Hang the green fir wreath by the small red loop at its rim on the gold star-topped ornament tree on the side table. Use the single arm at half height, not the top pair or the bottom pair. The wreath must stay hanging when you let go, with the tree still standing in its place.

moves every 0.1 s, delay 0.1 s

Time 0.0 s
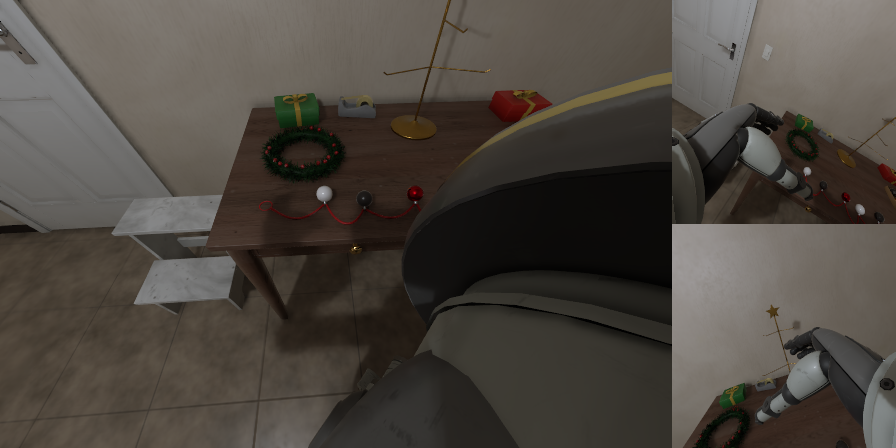C553 R577498324428543554545470584081t513490603i518589604m503590605r489590602l476588586e607535218 L438507267570541559566496425080t513510603i518411604m503411605r489410602l476412586e395558197 E451552

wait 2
R502502502500500501500
R506505504500500503500
R510508507500501505500
R512511510499501507500e503515509
R514516513499500508500e504521513
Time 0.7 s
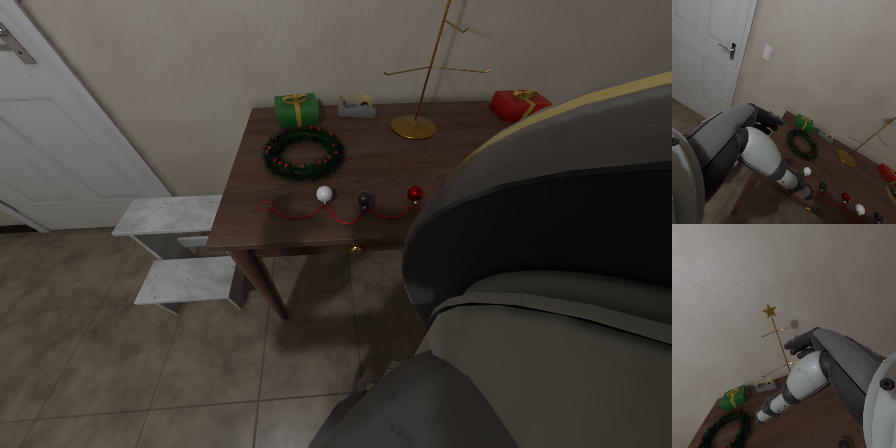C553 R580501326426539555547473584081t513490603i518589604m503590605r489590602l476588586e607537219 L438507267570541559566496425080t513510603i518411604m503411605r489410602l476412586e395558197 E451552

R516521517498500510500e504524515
R517525520498500511500e503525517
R516530524497500512500e502528520
R513536529496500513500e500531523
R509542533495499514500e498534526
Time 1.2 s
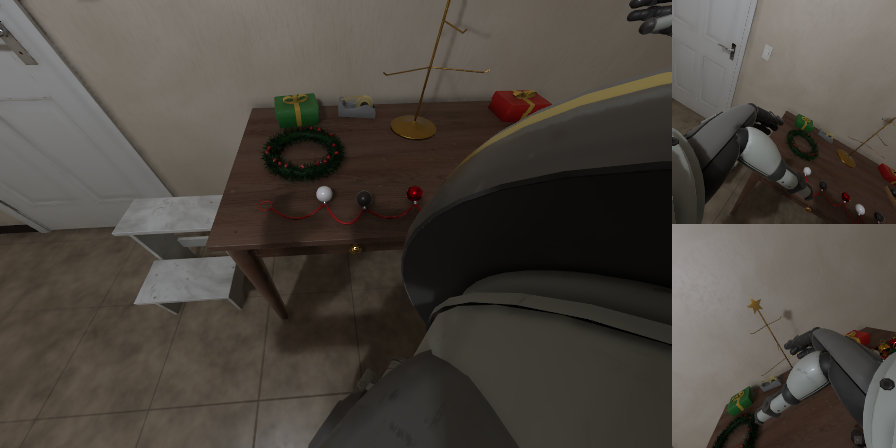C553 R589514337419525553551486585081t513490603i518589604m503590605r489590602l476588586e609551228 L438507267570541559566496425080t513510603i518411604m503411605r489410602l476412586e395558197 E451552

R503546536495499514500e496535530
R496550540494498513500e494535534
R487553543493496513500e492533537
R477554546492495512500e489532539 Le500500501
R467553547492494510500e486531542
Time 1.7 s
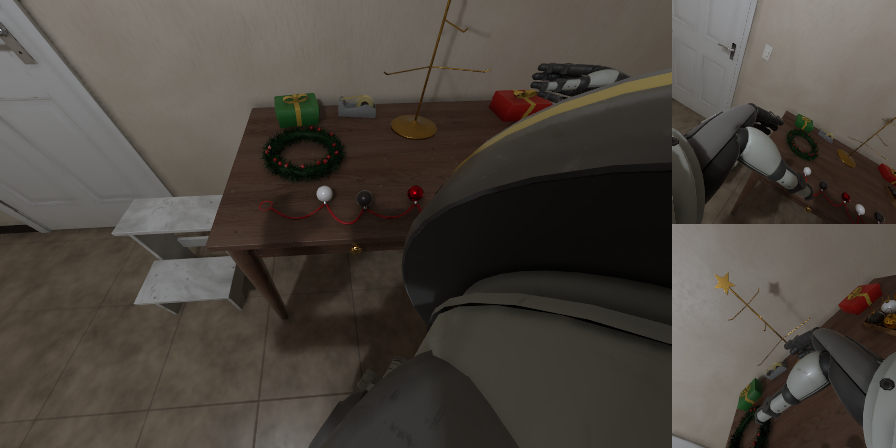C553 R586540358412509546547509588081t513490603i518589604m503590605r489590602l476588586e606569245 L438506267570541559566496425080t513510603i518411604m503411605r489410602l476412586e395558197 E451552

R457552547492493508500e484527545
R448549547492492506500e481524548
R439545546492491503500e478522548
R433540542492491501500e476517549
R429534538493490499500e476511548
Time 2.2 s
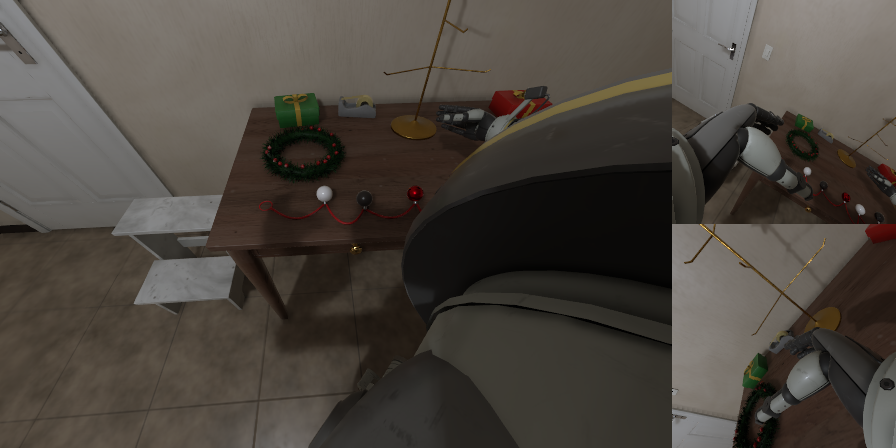C553 R558566383405504531531527591081t513490603i518589604m503590605r489590602l476588586e596585271 L438507267570541559566496425080t513510603i518411604m503411605r489410602l476412586e395558197 E451552

R428528534495490496500e476506548
R428523531496490494500e476501547
R431519527497491492500e476497545
R436514523499492490500e476493543
R442511521500493488500e478489541
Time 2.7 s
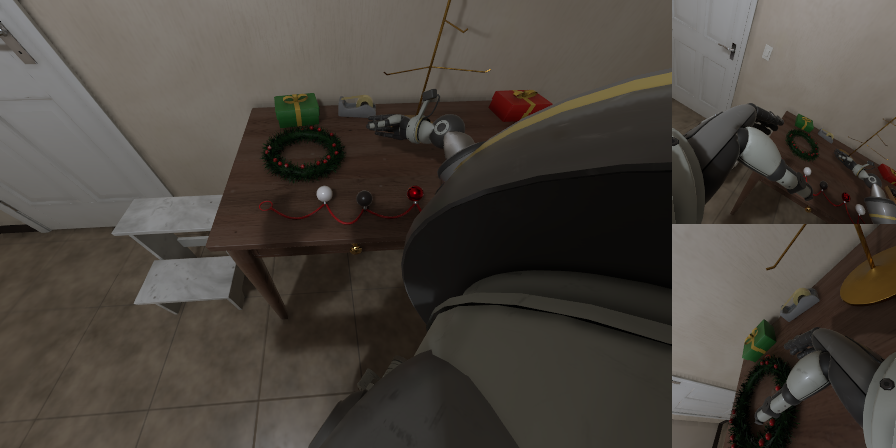C553 R520580400402515513517532593081t513490603i518589604m503590605r489590602l476588586e583587297 L438507267570541559566496425080t513510603i518411604m503411605r489410602l476412586e395558197 E451552

R449508520502493486500
R457506519503495486500
R465504518504496486500e483482531
R473502518504498485500e487479528
R482501519505499485500e489479525
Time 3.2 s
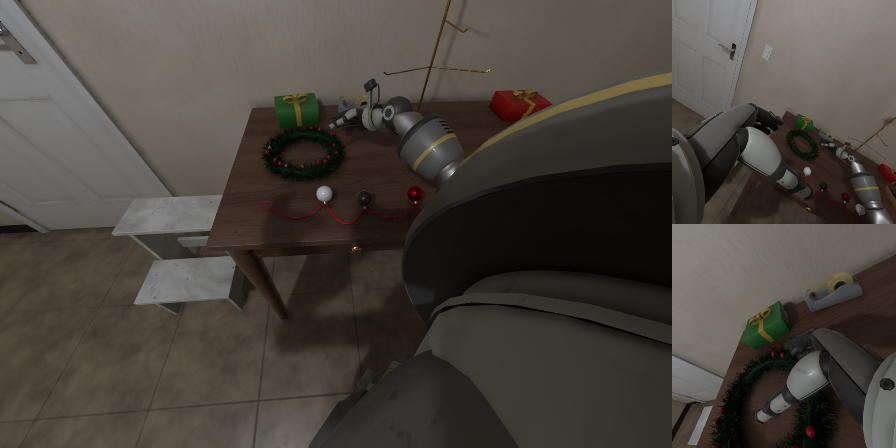C553 R496584410408539504514524596081t513490603i518589604m503590605r489590602l476588586e572580317 L438507267570541559566496425080t513510603i518411604m503411605r489410602l476412586e395558197 E451552

R488500518505500486500e490480521
R493498518505500487500e492481518
R498496518505501488500e494481516
R502497517505502489500e496483513
R504496515505502490500e497485510
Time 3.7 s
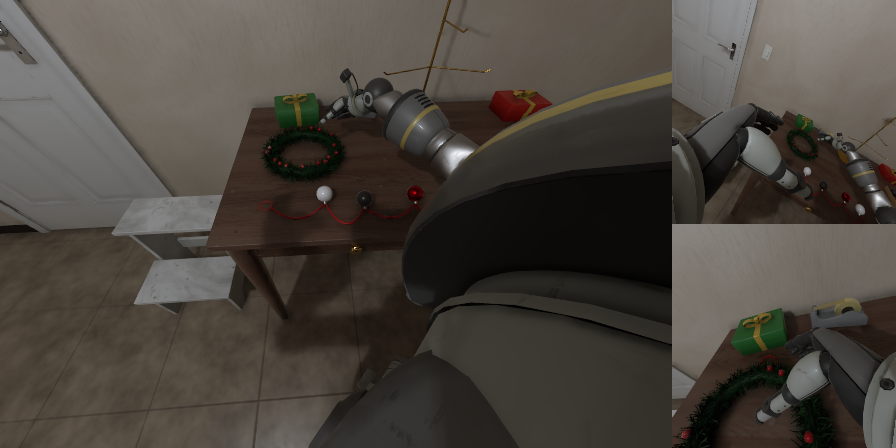C553 R492584420420560509519511598081t513490603i518589604m503590605r489590602l476588586e567569328 L438507267570541559566496425080t513510603i518411604m503411605r489410602l476412586e395558197 E451552

R506496513504502491500e497487508
R506496512503502493500e498488507
R505497509503501494500e499491505
R505498507502501496500e500494503
R503498504501501497500e500496502
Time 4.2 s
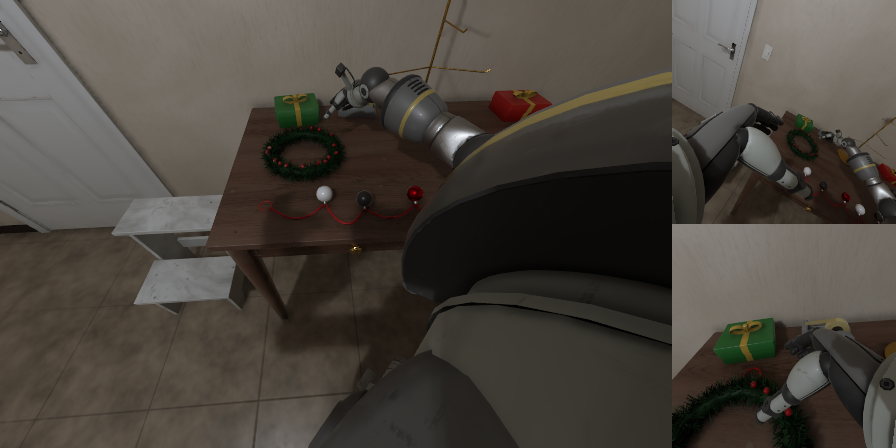C553 R495583427430570515522501597081t513490603i518589604m503590605r489590602l476588586e566562332 L438507267570541559566496425080t513510603i518411604m503411605r489410602l476412586e395558197 E451552

hold
R500500500
hold
hold
R499500500
R494504501t500503501i500497501m500496500r500496500l500497501
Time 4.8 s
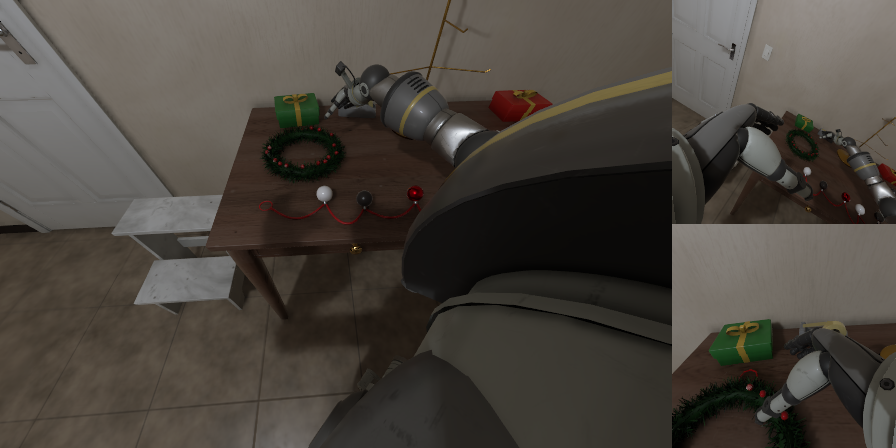C553 R496582428431571516523500597081t513490603i518589604m503590605r489590602l476588586e566561333 L438507267570541559566496425080t513510603i518411604m503411605r489410602l476412586e395558197 E451552

R488508503t500505501i500495501m500495500r500495500l500497502
R484514503m500495500r500495500
R483517503t500505500i500495500m500495500r500495500
R485522503t500505500i500495500m500495500r500495500l500498501
R487525503t500505500i500495500m500495500r500495500l500496502
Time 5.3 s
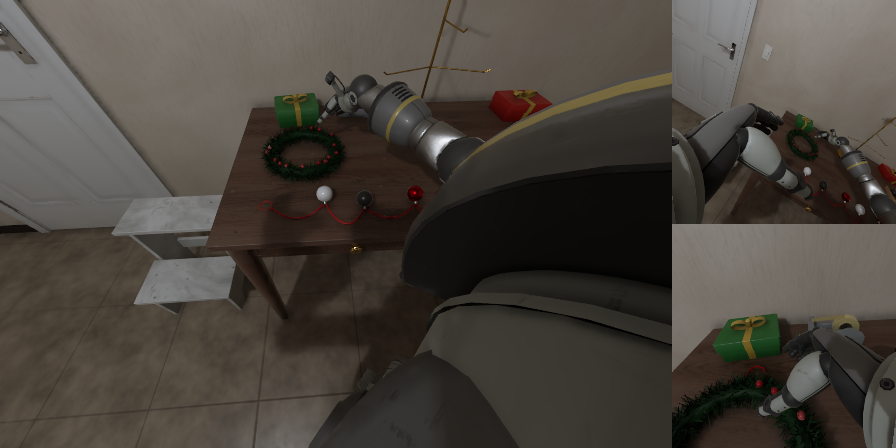C553 R489589429431571516523500597073t513496604i518582605m503583605r490582602l476585587e559565334 L438507267570541559566496425080t513510603i518411604m503411605r489410602l476412586e395558197 E451552

R490527502t500506500i500495500m500495500r500495500
R494526501501500500500t500506500i500495500m500495500r500495500
R497522501t500506500i500495500m500495500r500495500l501497501
R499518500t500505500i500495500m500495500r500495500l501497501
R500513500t500505500i500495500m500495500r500495500l500498501
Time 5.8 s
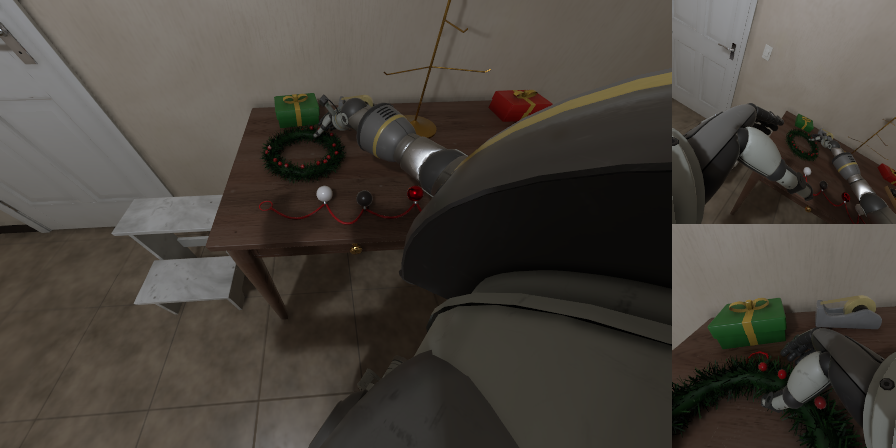C553 R485602430431571516523500597056t513505604i518573605m503575605r490574602l477579590e552570332 L438507267570541559566496425080t513510603i518411604m503411605r489410602l476412586e395558197 E451552

R501510500t500505500i500495500m500495500r500495500l500496501
R500504500t500505500i500495500m500495500r500495500l500493501
R500501500t500504500i500495500m500495500r500495500l500492501
Rt500499500i500495500m500495500r500495500l500494500
Ri500495500m500495500r500495500l500494500
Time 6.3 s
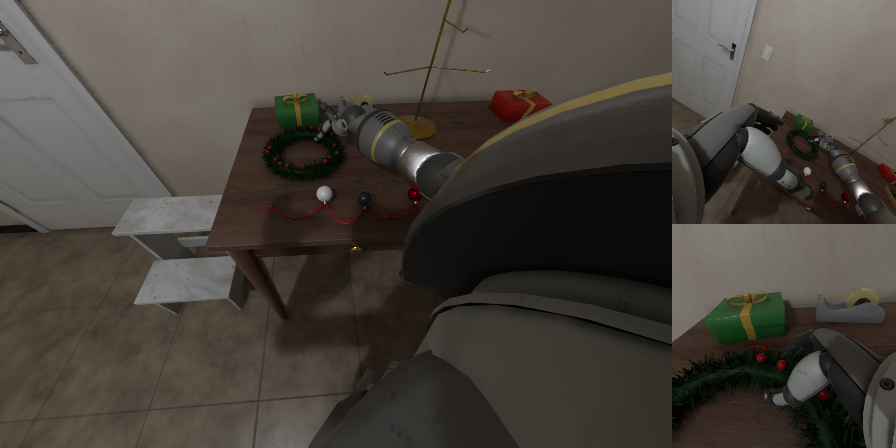C553 R485605430431571517523500597043t513511604i518566605m504567605r490566602l477571592e550571332 L438507267570541559566496425080t513510603i518411604m503411605r489410602l476412586e395558197 E451552

Rt500501500i500499500m499500500r500495500l500494500
Rt501518498i500494499m500498499r500496500l500494500
Rt502534492i500486497m500493498 E500498
Rt503541485i499479494m501489497 E497481
Rt503538486i499478494m501488497r500494499 E493452
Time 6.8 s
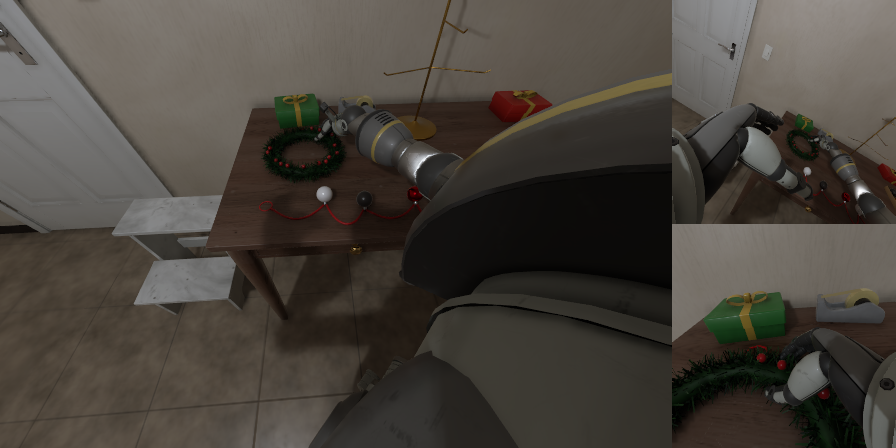C553 R485605430431571517523500597038t513514604i518564605m503566605r490561602l477562591e550571332 L438507267570541559566496425080t513510603i518411604m503411605r489410602l476412586e395558197 E451552

Rt503539485i499475493m501484496r500493498l500497500 E489420
E486399
Rt503539484 E485396
E488414
E492446
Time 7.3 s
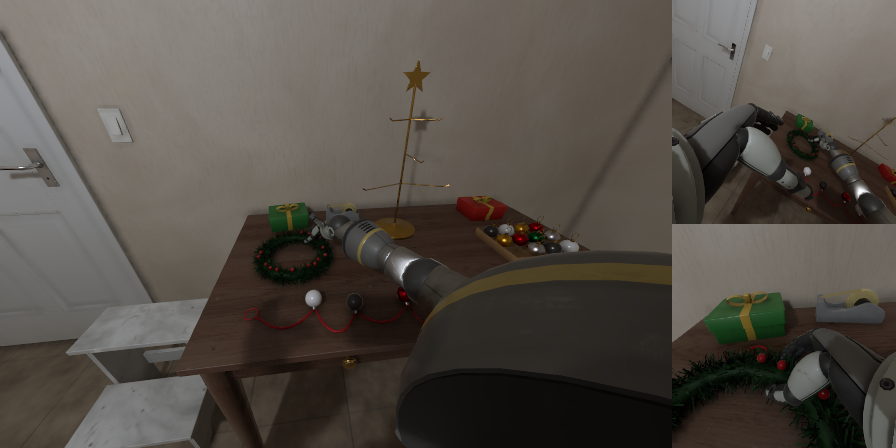C527 R472615424430571512516500599037t514515605i517563605m503565605r489559602l477559591e544581331 L436516259566541563570496429080t513510603i518411604m503411605r489410602l476412586e397568186 E447527

hold
hold
hold
hold
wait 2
R503491500502500502500
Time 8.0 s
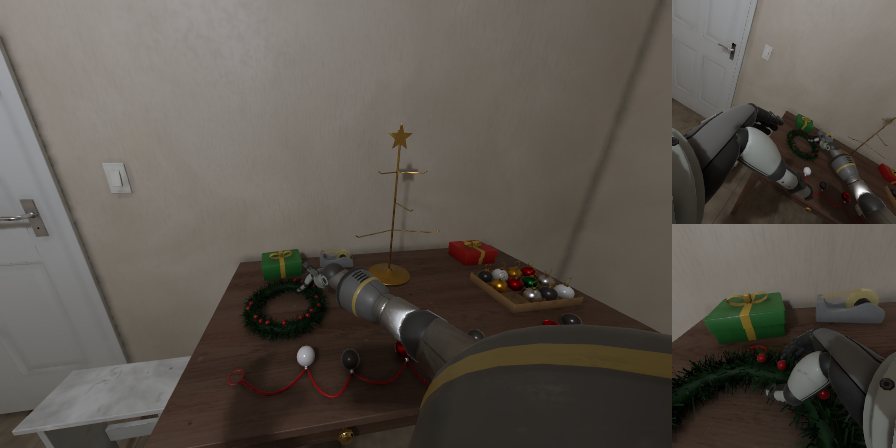C519 R468618423430571510514499599037t514515605i517564605m504565606r489559602l477559591e541584331 L435520257565541564572496431080t513510603i518411604m503411605r489410602l476412586e398571183 E446519

R507481499504500504500
R513470499507499506500
R517465498510499508500e531493497
R521459497513499508500
R523456495515498508500
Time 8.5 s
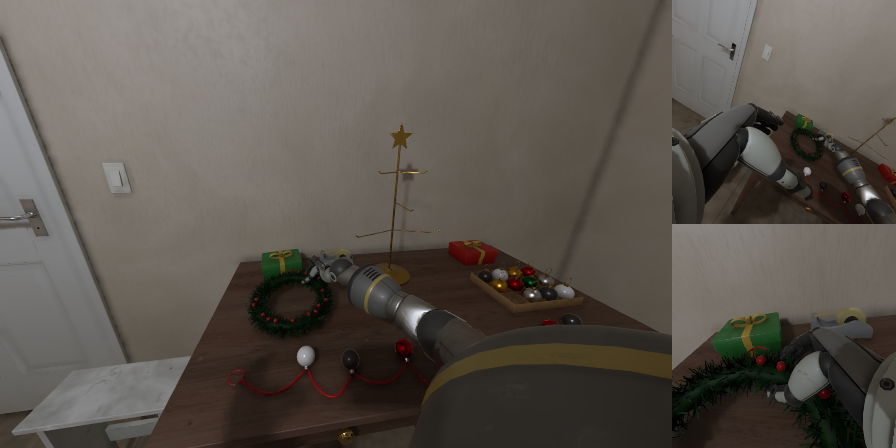C519 R473607423424563517514490599037t511514605i518563605m504565605r489560602l477559591e551583330 L435520257565541564572496431080t513510603i518411604m503411605r489410602l476412586e398571183 E446519

R523456493516497508500
R522458492516497507500
R523462491517498506500t507540483i499478493r501495499
R524465489517498505500
R527470486517499504500
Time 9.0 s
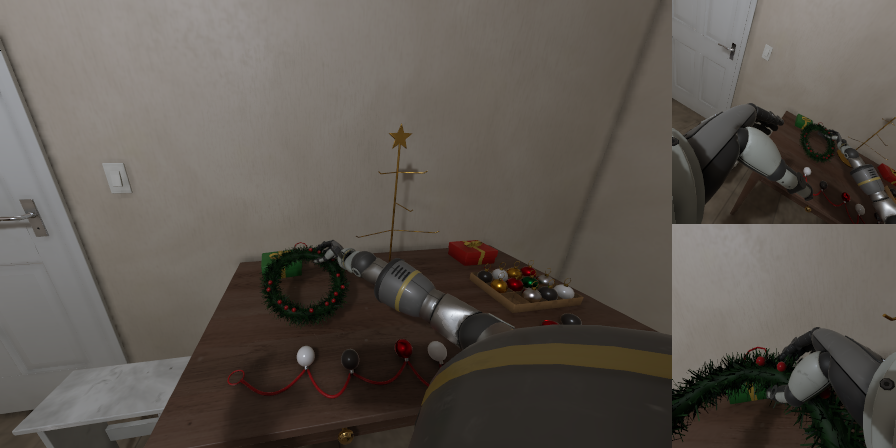C519 R485584420416546531513462592037t511514605i517562605m504565605r489560602l477559591e568582325 L435520257565541564572496431080t513510603i518411604m503411605r489410602l476412586e398571183 E446519

R530472485518500504500
R535477483518501504500
R540480482517502504500
R544483482517503504500
R546484482517503505500
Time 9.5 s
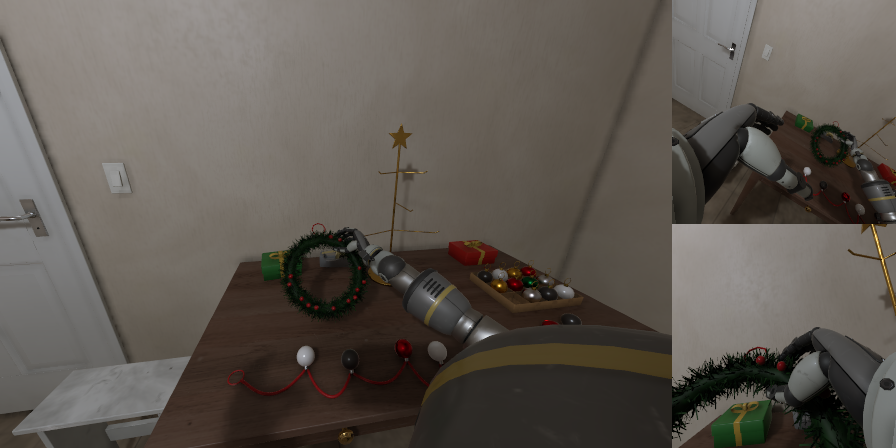C519 R502569411414528544517435574037t512514604i517562605m504565605r489560602l477559591e579588312 L435520257565541564572496431080t513510603i518411604m503411605r489410602l476412586e398571183 E446519

R548486483516504504500
R549487483515504504500t507541483m499486495
R549488484516504503500
R549489486516505503500
R550491489516506503500
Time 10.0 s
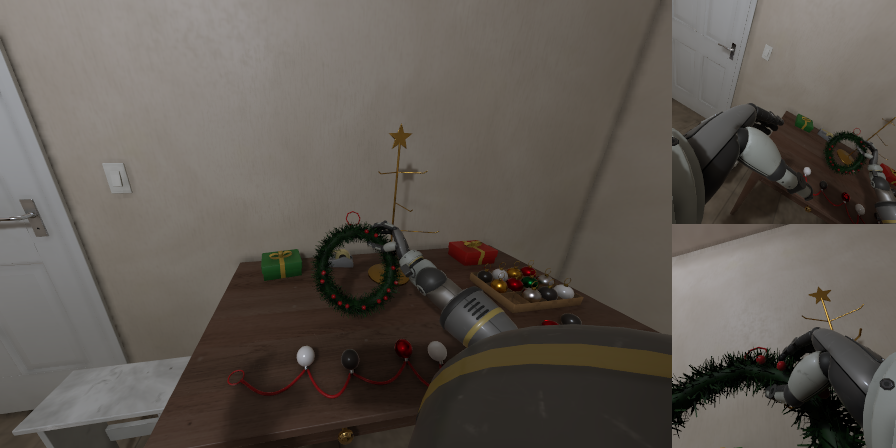C519 R529561402417507555526417549037t513514604i517563605m502564605r489559602l477559591e588591298 L435520257565541564572496431080t513510603i518411604m503411605r489410602l476412586e398571183 E446519

R551493491516506502500
R552497495516507501500
R551501500516508500500
R546504503513508499500
R539505505511508498500
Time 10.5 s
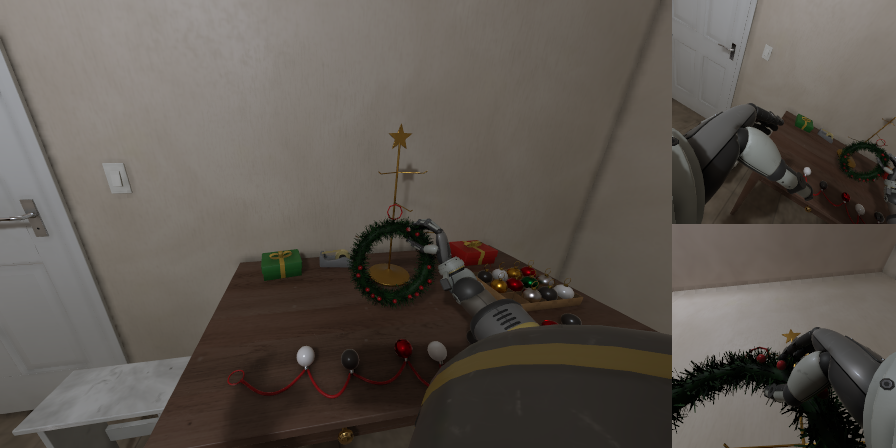C519 R557558399424487564532407518037t514514604i517563605m502564605r489559602l477559591e591593292 L435520257565541564572496431080t513510603i518411604m503411605r489410602l476412586e398571183 E446519

R531505504508507498500
R523504504506506499500
R515501502504504500500t503541483i500477493m502487496r501497500
R508500501502502500500
R504500501
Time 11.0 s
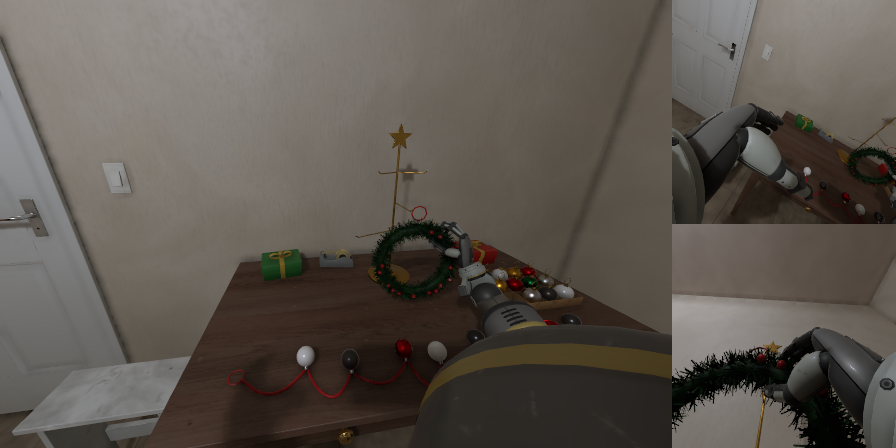C519 R573560401432479570530405501037t515514604i517563605m502564605r489559602l477559591e589592295 L435520257565541564572496431080t513510603i518411604m503411605r489410602l476412586e398571183 E446519

Rr500495499
hold
hold
R499500504501500500500
R498501509
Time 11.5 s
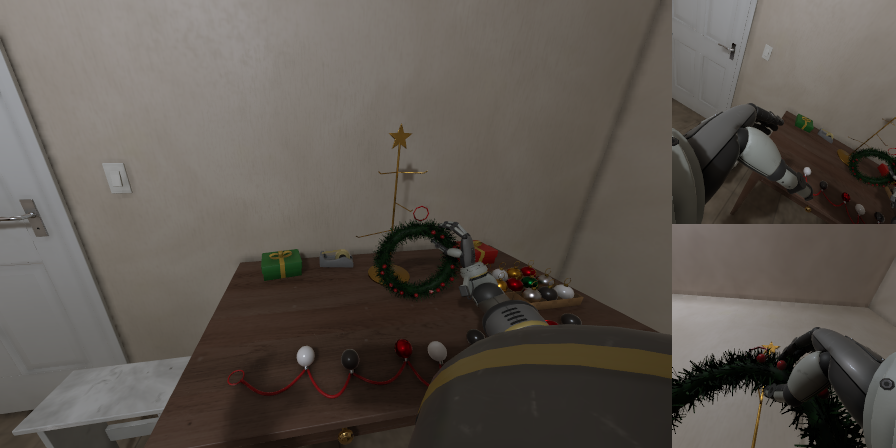C519 R574560401432479570530405500037t514514604i517563605m503564605r489558602l477559591e590591296 L435520257565541564572496431080t513510603i518411604m503411605r489410602l476412586e398571183 E446519

R498501513501499500500t502540483i500477493r501495499
R498501515
R498501517501499500500
R498501518501498500500
R498500519
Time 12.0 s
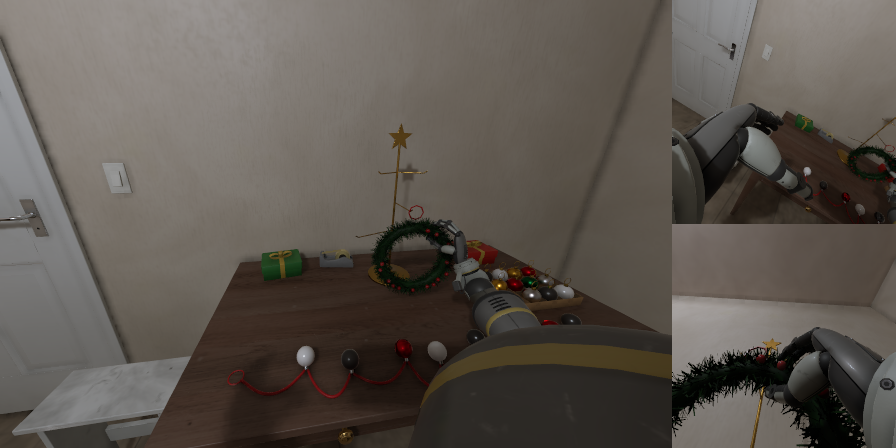C519 R572560409431478569529404499037t513514604i518562605m503564605r489559602l477559591e586588304 L435520257565541564572496431080t513510603i518411604m503411605r489410602l476412586e398571183 E446519

R497501519
R497501518
R497502518
R498504516
R498507512
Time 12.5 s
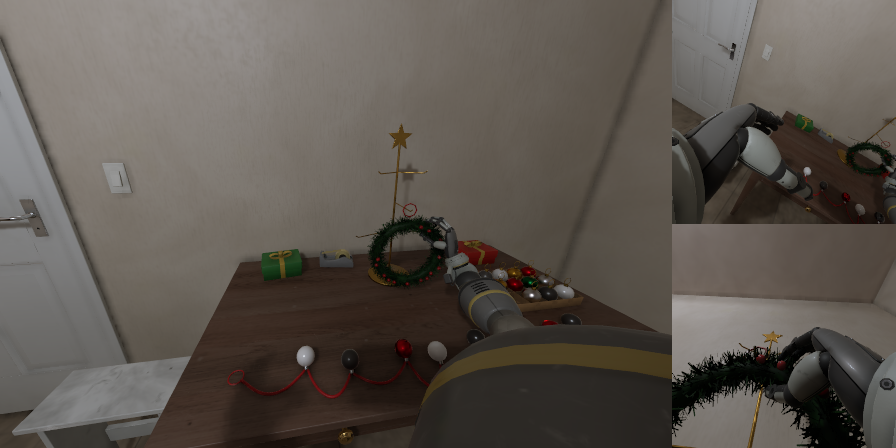C519 R571562419430478568529404499037t513514604i518562605m503564605r489559602l477559591e579582317 L435520257565541564572496431080t513510603i518411604m503411605r489410602l476412586e398571183 E446519

R499508507
R499508503
R500507501
R500504500
hold
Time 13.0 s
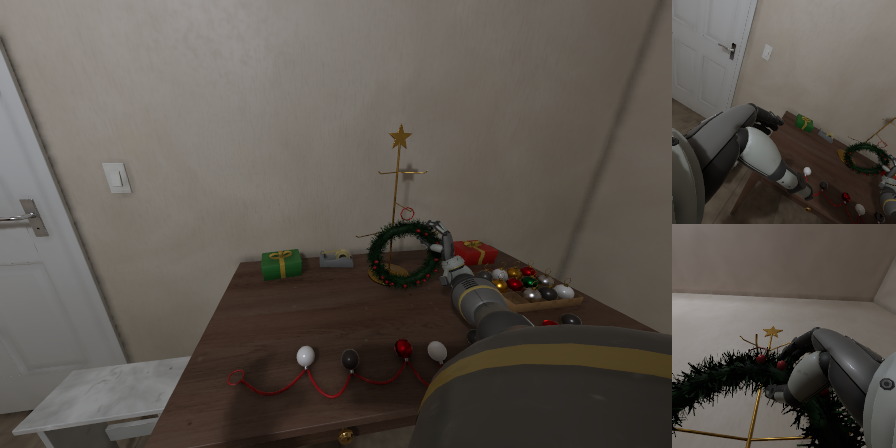C519 R571566422430478568529404499037t513514604i518562605m503564605r489559602l477559591e573578324 L435520257565541564572496431080t513510603i518411604m503411605r489410602l476412586e398571183 E446519

R500500500501500500500
R500500500
R500500500500500500500
hold
hold
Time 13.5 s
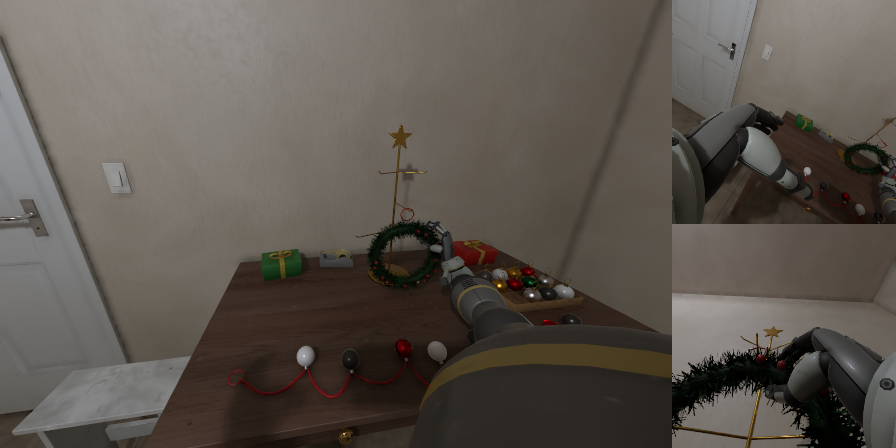C519 R571566422430478568529404498037t513514604i518562605m503564605r489559602l477559591e572577325 L435520257565541564572496431080t513510603i518411604m503411605r489410602l476412586e398571183 E446519

R500500499t502532490i499483495m500490497r501496499
R500500498t500511498i500494499m500496499r500499500
R500499498t500499500i500501500m500501500r500501500
R500499498l500501500
Ri500501500m500501500r500501500l500502500
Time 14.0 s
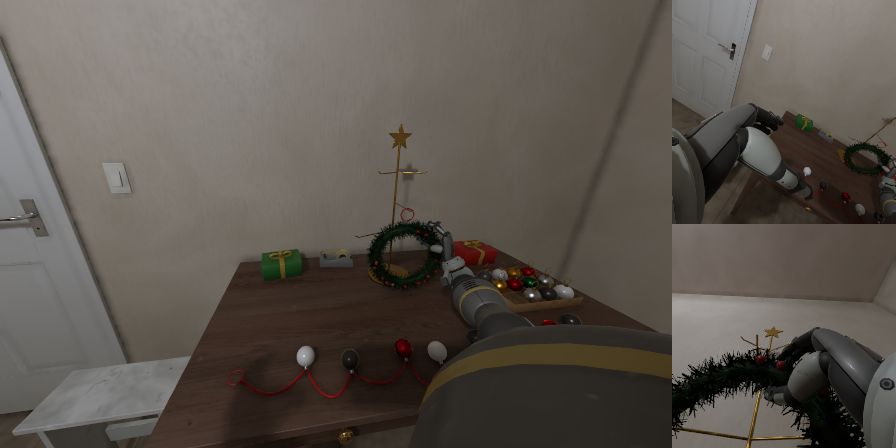C519 R571566421430478568529404498041t513511604i518564605m503565605r489559602l477559591e573579323 L435520257565541564572496431080t513510603i518411604m503411605r489410602l476412586e398571183 E446519

R500501498t500501500i500501500m500501500r500501500
R500501497t500499499i500503500m500503500r500503500l500504500
R500500496t500495499i500506500m500506500r500508500l500509500
R500500492t500493500i500508500m500509500r500511500l501510500
R500499488t500492501i500510500m501510500r500512500l500512499
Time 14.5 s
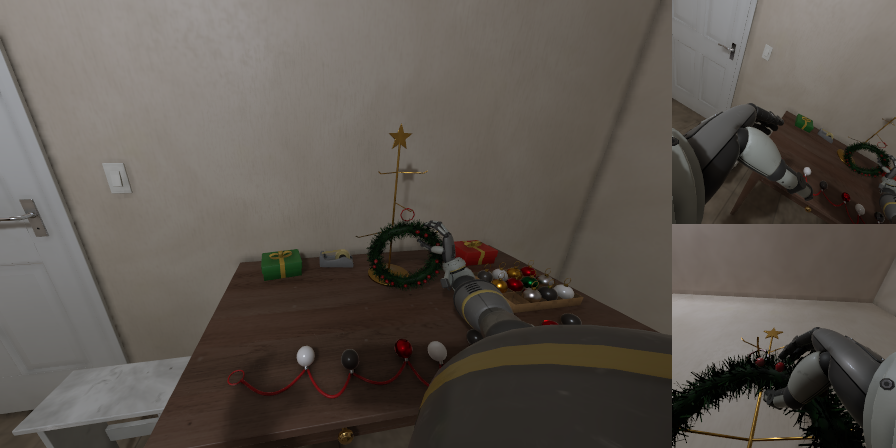C519 R571566419430478568529404498049t513508604i518569605m503570605r489566603l477567592e575580321 L435520257565541564572496431080t513510603i518411604m503411605r489410602l476412586e398571183 E446519

R500498481t500493501i500510500m501511500r500511500l500511498
R500494475t500492500i500511500m500511500r500511499l500510497
R501490469t500491500i500510499m500511500r500511499l500508497
R501485466t500491499i500508499r500511500l500508496
R501483467t500494499
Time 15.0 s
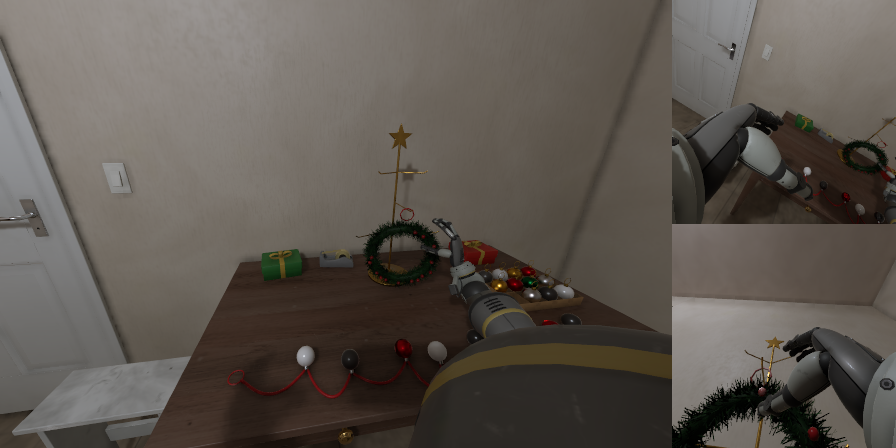C519 R571563407430478568529404499080t512494604i518586605m503588606r489584602l477584588e585588305 L435520257565541564572496431080t513510603i518411604m503411605r489410602l476412586e398571183 E446519

R500483472t500497499l500503498e511509471
R500485478
R500488485
R500493492
hold
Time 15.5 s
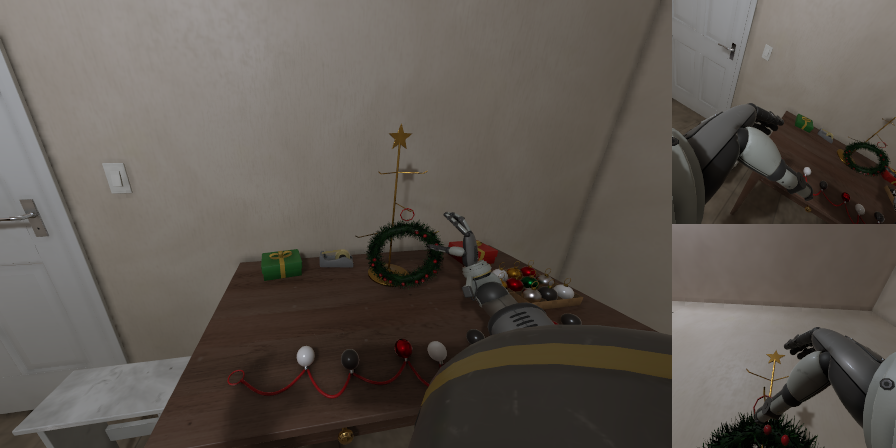C519 R571555395430478568529404499081t512490603i518589604m503590605r489590602l477586587e592592291 L435520257565541564572496431080t513510603i518411604m503411605r489410602l476412586e398571183 E446519

hold
hold
hold
hold
hold
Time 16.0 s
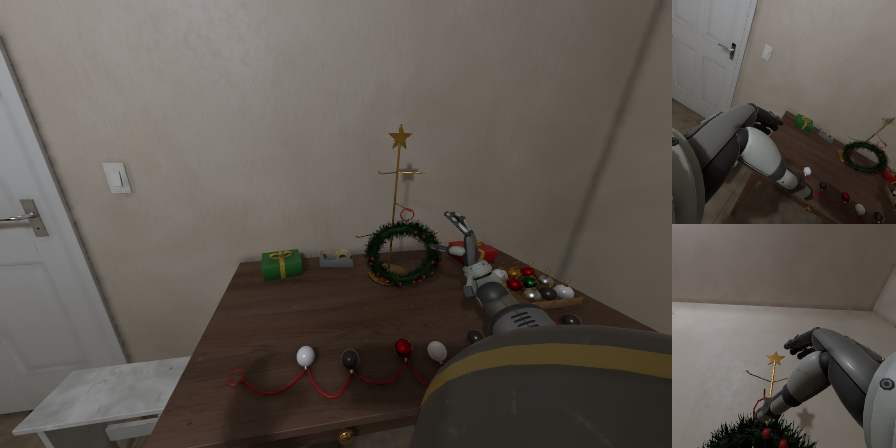C519 R571555394430478568529404498081t512490603i518589604m503590605r489590602l477586587e592592290 L435520257565541564572496431080t513510603i518411604m503411605r489410602l476412586e398571183 E446519

hold
hold
hold
hold
hold
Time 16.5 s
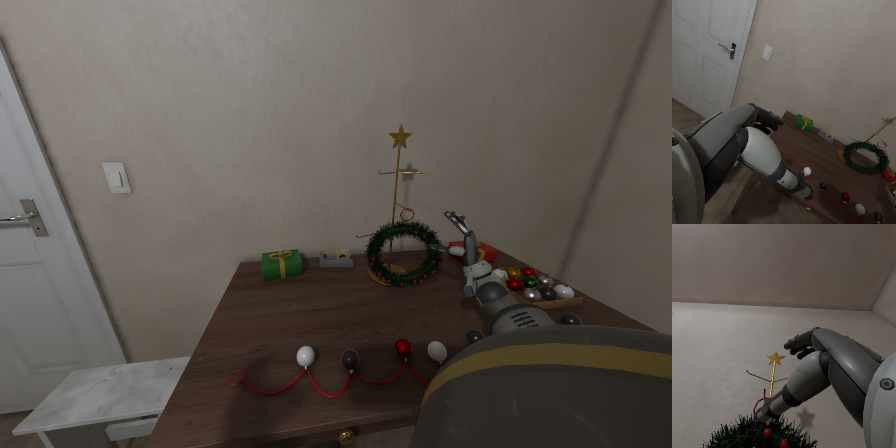C519 R571555394430478568529404498081t512490603i518589604m503590605r489590602l477586587e592592290 L435520257565541564572496431080t513510603i518411604m503411605r489410602l476412586e398571183 E446519

hold
hold
hold
hold
hold
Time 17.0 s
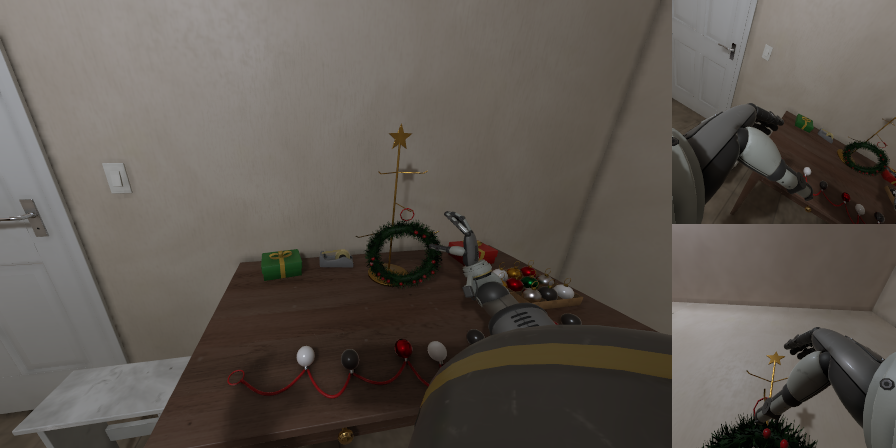C519 R571555394430478568529404498081t512490603i518589604m503590605r489590602l477586587e592592290 L435520257565541564572496431080t513510603i518411604m503411605r489410602l476412586e398571183 E446519

hold
hold
hold
hold
hold
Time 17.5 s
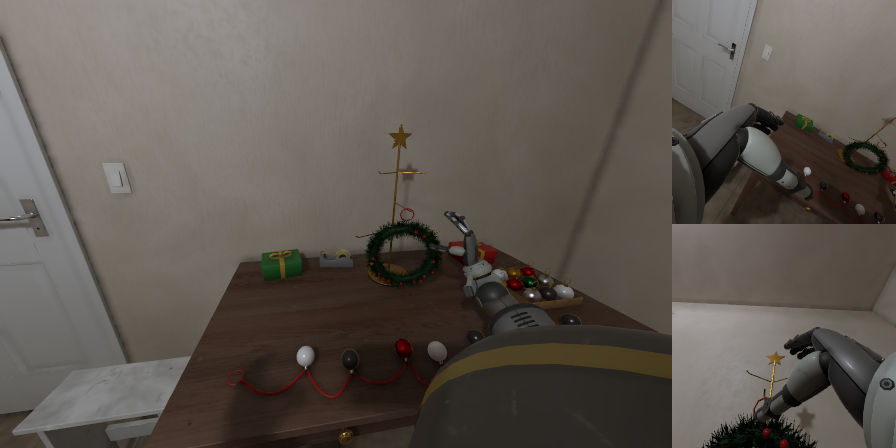C519 R571555394430478568529404498081t512490603i518589604m503590605r489590602l477586587e592592290 L435520257565541564572496431080t513510603i518411604m503411605r489410602l476412586e398571183 E446519

done
